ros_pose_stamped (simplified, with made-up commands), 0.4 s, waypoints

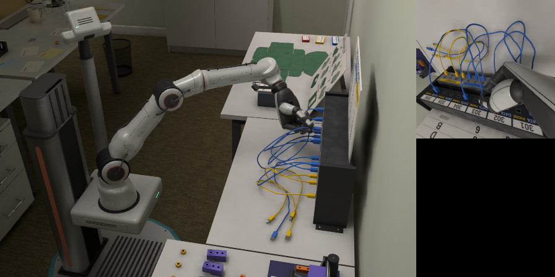R 791 185 190, 77 -64 0, 0 1 -100, 0, tips 22 54 177, 25 74 178, 9 62 98, -14 57 88, -30 57 79. Base. Camera 818 -1356 1144, -22 81 -55, 97 24 -3
pose: {position: {x: 0.7906, y: 0.1848, z: 0.1897}, orientation: {x: -0.299, y: 0.642, z: -0.639, w: 0.300}}
gripper: {position: 0.0000}
thumb: {thumb_x: 0.0222, thumb_y: 0.0537, thumb_z: 0.1765}
index: {index_x: 0.0252, index_y: 0.0741, index_z: 0.1785}
middle: {middle_x: 0.0090, middle_y: 0.0616, middle_z: 0.0981}
ring: {ring_x: -0.0138, ring_y: 0.0569, ring_z: 0.0877}
little: {little_x: -0.0299, little_y: 0.0566, little_z: 0.0790}
base: {forward: 0.0000, left: 0.0000, turn_left: 0.000}

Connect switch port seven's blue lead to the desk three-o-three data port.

pose: {position: {x: 0.7998, y: 0.1857, z: 0.1906}, orientation: {x: -0.298, y: 0.642, z: -0.639, w: 0.301}}
thumb: {thumb_x: 0.0234, thumb_y: 0.0739, thumb_z: 0.1694}
index: {index_x: 0.0268, index_y: 0.0542, index_z: 0.1704}
middle: {middle_x: 0.0090, middle_y: 0.0614, middle_z: 0.0928}
ring: {ring_x: -0.0146, ring_y: 0.0581, ring_z: 0.0814}
little: {little_x: -0.0297, little_y: 0.0577, little_z: 0.0750}
base: {forward: -0.0003, left: 0.0000, turn_left: 0.000}
